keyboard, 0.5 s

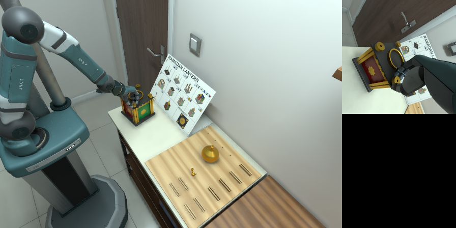R -178 779 790, 22 97 -12, 49 0 87, 16, tips 12 31 124, 24 61 125, 6 63 124. Base. Camera 943, 2 73 68, 100 -3 0

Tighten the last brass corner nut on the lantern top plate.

> d1 i14 e28 j14 x16 thumb 3 1 0
